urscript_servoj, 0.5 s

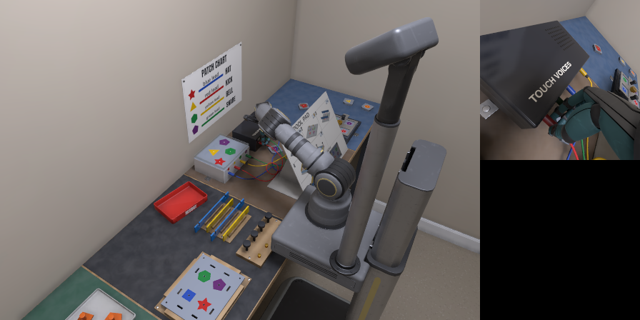R joints 6 66 -48 74 36 43 40, 489 -334 50, 4 26 -96, 0 -97 -26, 4, tips 10 29 104, 19 47 106, 2 45 105. Torso joints 577. Base. Camera -154 880 1093, 41 -65 -64, -85 -53 -1
servoj([0.0987, 1.1488, -0.8357, 1.2832, 0.6326, 0.7473, 0.6982])
rq_move(241)
set_thumb([0.010, 0.029, 0.104])
set_index([0.019, 0.047, 0.106])
set_middle([0.002, 0.045, 0.105])
set_torso([0.577])
set_base([0.000, 0.000, 0.0000])

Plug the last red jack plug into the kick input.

servoj([0.1000, 1.1508, -0.8323, 1.2705, 0.6354, 0.7484, 0.7016])
rq_move(255)
set_thumb([0.015, 0.054, 0.094])
set_index([0.018, 0.036, 0.101])
set_middle([0.004, 0.035, 0.100])
set_base([0.000, 0.000, 0.0004])
